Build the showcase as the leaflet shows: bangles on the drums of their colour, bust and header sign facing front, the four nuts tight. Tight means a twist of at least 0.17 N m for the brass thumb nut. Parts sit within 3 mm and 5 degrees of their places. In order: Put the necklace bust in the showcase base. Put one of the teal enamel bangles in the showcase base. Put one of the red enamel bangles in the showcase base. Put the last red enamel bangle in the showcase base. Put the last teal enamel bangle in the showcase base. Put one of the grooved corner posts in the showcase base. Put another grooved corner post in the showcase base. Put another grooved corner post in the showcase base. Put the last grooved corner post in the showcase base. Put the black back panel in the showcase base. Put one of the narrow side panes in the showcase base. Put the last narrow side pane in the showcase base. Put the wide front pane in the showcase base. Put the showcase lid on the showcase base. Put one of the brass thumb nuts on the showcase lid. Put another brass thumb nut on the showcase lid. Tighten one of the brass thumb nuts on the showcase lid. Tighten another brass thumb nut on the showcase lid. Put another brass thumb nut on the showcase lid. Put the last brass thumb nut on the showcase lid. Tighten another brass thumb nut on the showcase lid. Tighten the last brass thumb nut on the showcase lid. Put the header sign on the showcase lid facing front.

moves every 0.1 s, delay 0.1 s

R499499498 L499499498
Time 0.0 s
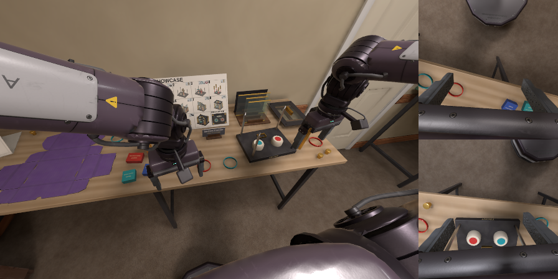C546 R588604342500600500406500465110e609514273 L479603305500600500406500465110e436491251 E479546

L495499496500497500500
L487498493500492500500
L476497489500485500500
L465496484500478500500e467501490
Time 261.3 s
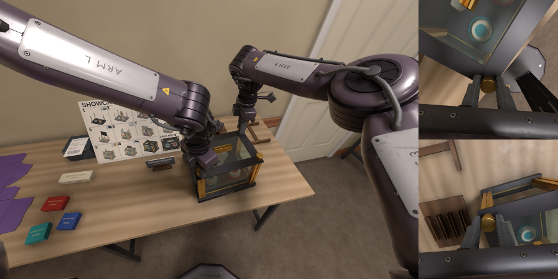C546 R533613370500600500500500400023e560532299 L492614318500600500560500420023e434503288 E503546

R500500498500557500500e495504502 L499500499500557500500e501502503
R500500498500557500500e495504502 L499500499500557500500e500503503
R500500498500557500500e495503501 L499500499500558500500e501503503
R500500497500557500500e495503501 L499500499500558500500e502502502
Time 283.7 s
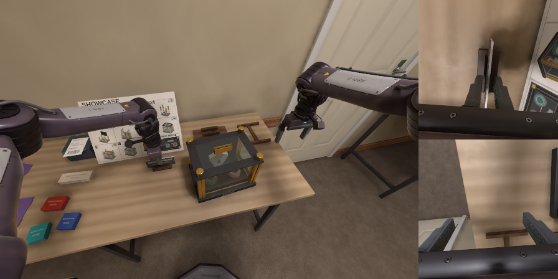C546 R587624365500600500402500481110e590534291 L443651357500600502479498598011e406549299 E503546

hold
hold
hold
L504487501
L509473502
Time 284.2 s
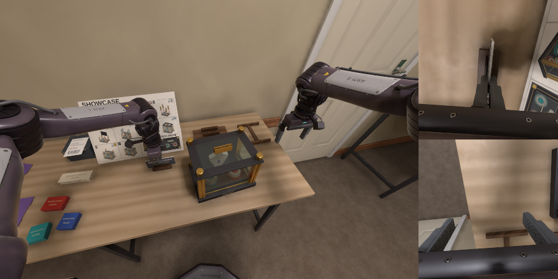C546 R587624365500600500402500481110e590534291 L443651357500600502479498598002e406549299 E503546

L519459505e514480505
L529451506500499500500
L535448508e529475509
L538448509499499500500e537472509
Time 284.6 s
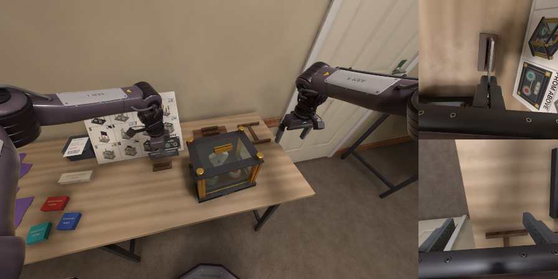C546 R587624365500600500402500481110e590534291 L451635359500600502479498598002e410541300 E503546

L539449508499498500500e543469507
L541450507e547467503
L543453503500499500500e548471500
L546457498500498500500e549474496
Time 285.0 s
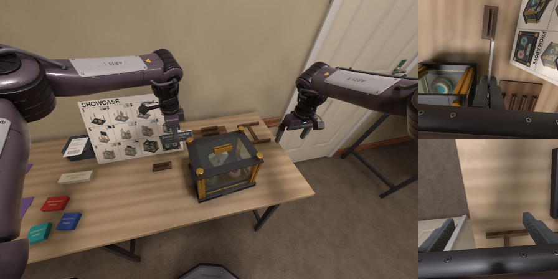C546 R587624365500600500402500481110e589534291 L468613363500600501477499597002e426527302 E503546

L547465490e545479494
L546473484500498500500e539484493
L537485482e528492496
L526493484e517498499
